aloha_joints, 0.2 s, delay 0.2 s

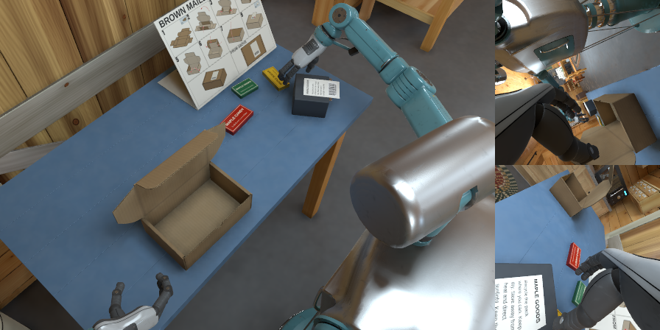R joints 73 50 -36 50 91 -85 -88, 602 -453 940, 25 -8 -96, 30 96 0, 78, tips 15 0 124, 21 93 126, 4 93 125. L joints 23 44 21 104 116 -100 -129, 440 313 1014, 68 -60 -42, 66 75 0, 62, tips 15 -8 125, 21 -85 125, 4 -85 125. Torso joints 259. Base. Camera 126 397 1823, 35 -45 -82, -77 -64 3
[0.394, 0.764, 0.367, 1.807, 2.030, -1.745, -2.243, 0.64, 0.015, -0.008, 0.125, 0.021, -0.085, 0.125, 0.004, -0.085, 0.125, 1.277, 0.873, -0.626, 0.866, 1.584, -1.486, -1.532, 0.81, 0.015, 0.000, 0.124, 0.021, 0.093, 0.126, 0.004, 0.093, 0.125, 0.259, 0.000, 0.000, 0.000]

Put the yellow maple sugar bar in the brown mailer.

[0.389, 0.764, 0.374, 1.810, 2.034, -1.747, -2.243, 0.65, 0.015, -0.008, 0.125, 0.021, -0.085, 0.125, 0.004, -0.086, 0.125, 1.270, 0.881, -0.623, 0.886, 1.587, -1.486, -1.521, 0.81, 0.015, 0.000, 0.124, 0.021, 0.094, 0.125, 0.004, 0.093, 0.125, 0.259, 0.083, -0.033, 0.000]
